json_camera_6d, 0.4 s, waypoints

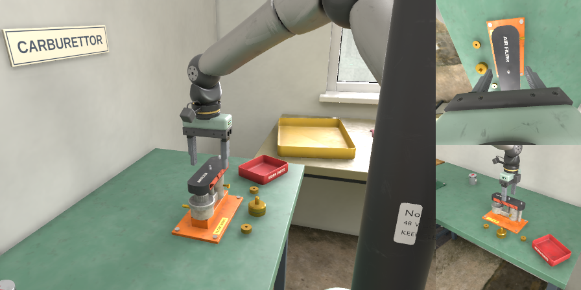R -22 41 810, 4 93 36, -94 -9 34, 72. Camera 482, -3 -93 -36
{"arm": {"position": [-0.022, 0.041, 0.810], "rotation": [-0.346, 0.350, -0.870, -0.937, -0.094, 0.335], "gripper": 0.072}}

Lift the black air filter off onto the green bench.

{"arm": {"position": [-0.022, 0.068, 0.820], "rotation": [-0.345, 0.349, -0.871, -0.938, -0.093, 0.334], "gripper": 0.072}}
